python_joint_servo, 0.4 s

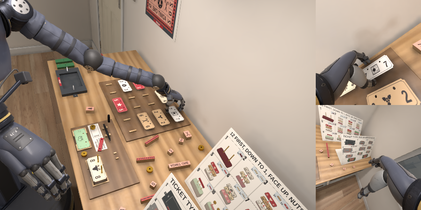R joints 72 44 -49 108 54 -97 47, 572 -214 407, 0 0 -100, 100 0 0, 96, tips 15 -12 123, 21 106 124, 4 106 125, -13 107 122, -28 104 102. L joints 42 28 -7 33 2 -45 40, 642 562 31, 2 2 -100, -67 -74 -3, 60, tips 15 -9 124, 24 -84 125, 6 -85 125, -10 -40 66, -22 -39 60. Torso joints 791. Base. Camera 880 -425 882, -24 73 -64, 92 39 10
right.servo_j([1.249, 0.776, -0.850, 1.891, 0.951, -1.701, 0.826])
right.gripper.move(0.096)
right.move_thumb(0.015, -0.012, 0.123)
right.move_index(0.021, 0.106, 0.124)
right.move_middle(0.004, 0.106, 0.125)
right.move_ring(-0.013, 0.107, 0.122)
right.move_little(-0.028, 0.104, 0.102)
left.servo_j([0.728, 0.492, -0.125, 0.576, 0.035, -0.780, 0.697])
left.gripper.move(0.060)
left.move_thumb(0.015, -0.009, 0.124)
left.move_index(0.024, -0.084, 0.125)
left.move_middle(0.006, -0.085, 0.125)
left.move_ring(-0.010, -0.040, 0.066)
left.move_little(-0.022, -0.039, 0.060)
torso.move(0.791)
base.move(0.000, 0.000, 0.000)

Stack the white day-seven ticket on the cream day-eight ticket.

right.servo_j([1.249, 0.775, -0.850, 1.890, 0.951, -1.701, 0.826])
left.servo_j([0.748, 0.483, -0.131, 0.516, 0.026, -0.736, 0.699])
left.move_middle(0.006, -0.084, 0.125)
left.move_little(-0.021, -0.039, 0.060)
